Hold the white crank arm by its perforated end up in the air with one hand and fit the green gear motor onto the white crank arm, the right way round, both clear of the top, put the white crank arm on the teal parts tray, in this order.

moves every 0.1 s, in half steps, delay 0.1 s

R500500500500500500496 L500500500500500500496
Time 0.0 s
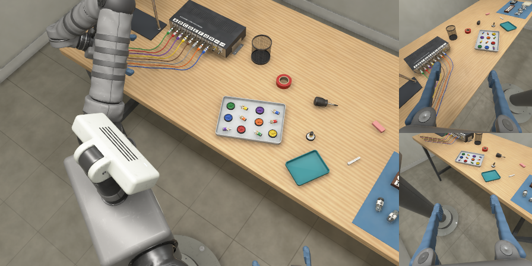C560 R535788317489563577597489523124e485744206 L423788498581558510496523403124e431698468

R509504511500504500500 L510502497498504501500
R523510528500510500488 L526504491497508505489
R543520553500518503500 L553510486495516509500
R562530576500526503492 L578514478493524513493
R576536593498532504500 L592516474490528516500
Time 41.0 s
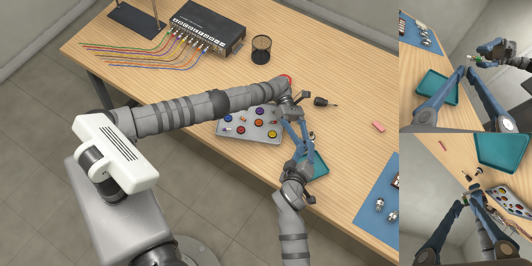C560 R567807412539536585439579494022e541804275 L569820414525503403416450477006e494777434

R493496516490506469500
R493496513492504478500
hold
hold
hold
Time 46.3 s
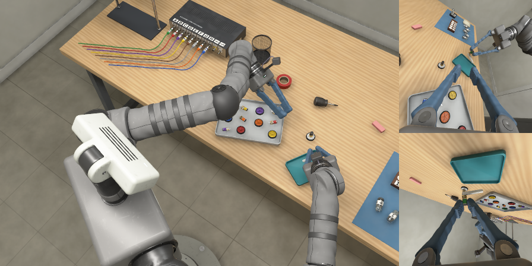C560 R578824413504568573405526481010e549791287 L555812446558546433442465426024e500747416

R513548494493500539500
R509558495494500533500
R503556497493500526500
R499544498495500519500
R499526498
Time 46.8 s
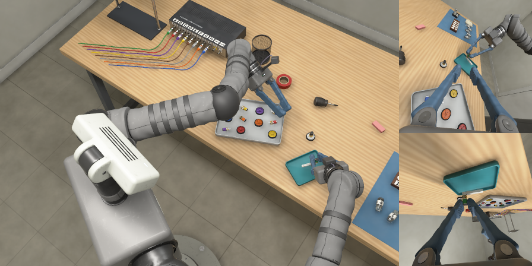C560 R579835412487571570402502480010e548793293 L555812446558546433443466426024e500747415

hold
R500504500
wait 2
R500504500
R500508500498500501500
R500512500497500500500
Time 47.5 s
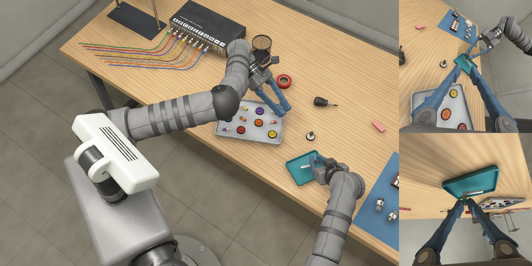C560 R579837412486571569402500480010e548794294 L555812446558546433442466426024e500747415

R501514502496500501500
R501514502
R501514502496500498500
R500514500496500498500
R500514500
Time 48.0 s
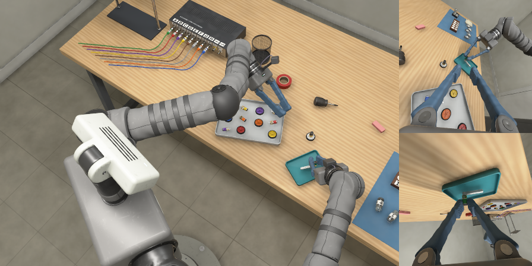C560 R580839412486572567402500480010e548794295 L555812446558546433442466426024e500747415

R500512500497500500500
R498510501
R498508501
hold
R500500500
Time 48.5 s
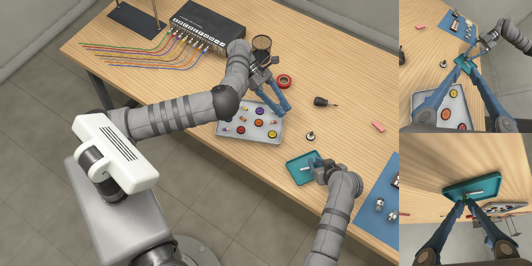C560 R579841412486574566402500480010e548795296 L555812446558546433442466426024e500747415

hold
hold
hold
hold
hold
R500500500500500500520
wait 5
R499494498
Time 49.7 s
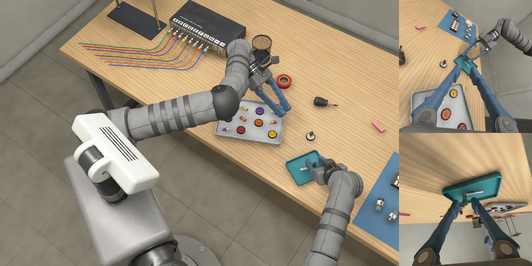C560 R579841412486574566402500480030e548795296 L555812446558546433442466426024e500747415

R501484494
R503468487
R505450481
R503436469
R499428452
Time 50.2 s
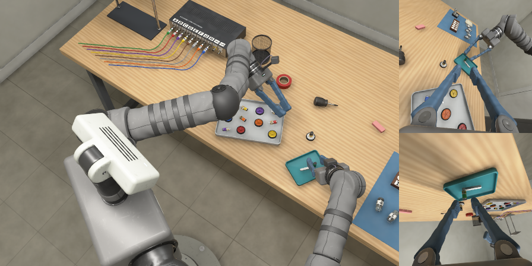C560 R580834409487574566402500480030e549792293 L555812446558546433442466426024e500747415

R495426434
R490426415
R489434414
R489446424
R493462447
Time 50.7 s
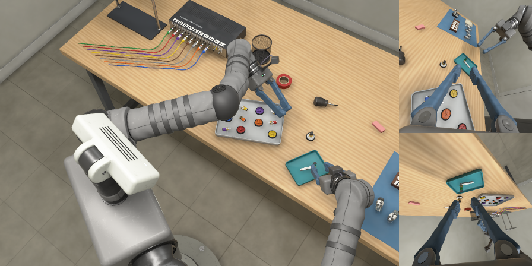C560 R579820394487573567402500481030e550785277 L555812446558546433442466426024e500747415

R494478471
hold
hold
hold
hold
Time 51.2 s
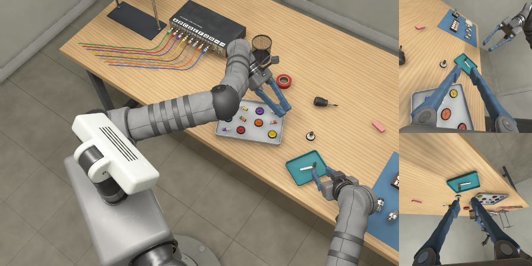C560 R578817390486574566402500480030e550783273 L555812446558546433442466426024e500747415

hold
hold
hold
hold
hold
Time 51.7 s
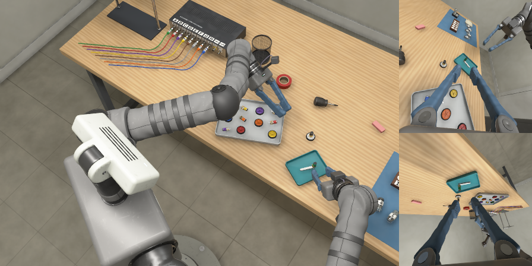C560 R578817390486574566402500480030e550783274 L555812446558546433442466426024e500747415

done
